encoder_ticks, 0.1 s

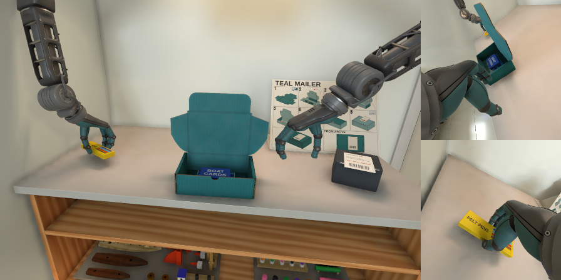R joints -7 79 -71 92 -83 45 24, 18 -482 47, 1 0 -100, -89 46 -1, 38, tips 16 17 124, 21 70 125, 4 70 125, -13 70 121. L joints 6 71 -80 125 37 -21 -26, 122 172 127, 0 0 -100, -5 100 0, 71, tips 15 -4 125, 21 -89 126, 4 -90 126, -13 -90 121. Torso joints 602. Base. Camera 738 14 387, -92 -12 -36, -14 99 2
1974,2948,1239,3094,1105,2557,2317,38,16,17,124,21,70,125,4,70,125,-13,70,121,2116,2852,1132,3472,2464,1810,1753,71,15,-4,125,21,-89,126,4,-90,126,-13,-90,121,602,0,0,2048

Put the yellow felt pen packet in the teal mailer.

1995,2982,1246,3183,1050,2589,2388,23,16,35,121,21,59,123,4,64,123,-13,69,121,2116,2853,1132,3472,2464,1810,1753,70,15,-4,125,21,-89,126,4,-90,126,-13,-89,122,602,0,0,2048
